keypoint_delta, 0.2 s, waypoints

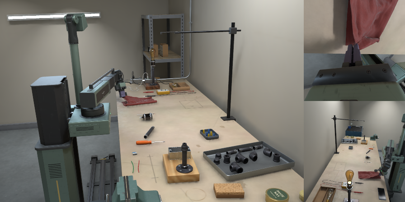R -264 643 2252, 21 94 -27, 57 -34 -75, 2. Base. Camera 705, -1 30 96, 100 3 0

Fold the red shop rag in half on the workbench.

R500513500503498496497501503 B500500500
